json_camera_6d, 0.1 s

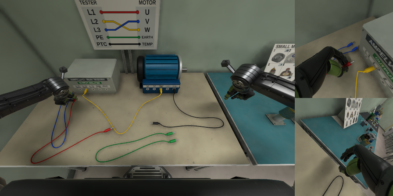R 438 -6 568, -2 56 83, 95 -23 19, 21, tips 15 29 124, 24 65 125, 7 65 125, -10 40 66, -22 39 60. L -458 4 661, 16 30 94, 98 -11 -14, 8, tips 15 -34 124, 24 -57 125, 6 -57 125, -10 -42 56, -22 -42 51. Base. Head 0 52. Camera 585, 0 -62 -79
{"right": {"position": [0.438, -0.006, 0.568], "rotation": [-0.296, -0.793, 0.533, 0.955, -0.231, 0.186], "gripper": 0.021, "thumb": [0.015, 0.029, 0.124], "index": [0.024, 0.065, 0.125], "middle": [0.007, 0.065, 0.125], "ring": [-0.010, 0.040, 0.066], "little": [-0.022, 0.039, 0.060]}, "left": {"position": [-0.458, 0.004, 0.661], "rotation": [-0.064, -0.949, 0.309, 0.985, -0.111, -0.135], "gripper": 0.008, "thumb": [0.015, -0.034, 0.124], "index": [0.024, -0.057, 0.125], "middle": [0.006, -0.057, 0.125], "ring": [-0.010, -0.042, 0.056], "little": [-0.022, -0.042, 0.051]}, "base": [0.000, 0.000, 0.000], "head": [0.001, 0.901]}

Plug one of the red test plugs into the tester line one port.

{"right": {"position": [0.438, -0.006, 0.568], "rotation": [-0.296, -0.793, 0.532, 0.955, -0.230, 0.187], "gripper": 0.021, "thumb": [0.015, 0.029, 0.124], "index": [0.024, 0.065, 0.126], "middle": [0.006, 0.065, 0.126], "ring": [-0.010, 0.041, 0.065], "little": [-0.021, 0.039, 0.060]}, "left": {"position": [-0.458, 0.001, 0.663], "rotation": [-0.065, -0.939, 0.338, 0.985, -0.115, -0.132], "gripper": 0.000, "thumb": [0.016, -0.053, 0.117], "index": [0.022, -0.048, 0.122], "middle": [0.006, -0.049, 0.121], "ring": [-0.010, -0.042, 0.057], "little": [-0.021, -0.041, 0.051]}, "base": [0.000, 0.000, 0.000], "head": [0.001, 0.901]}
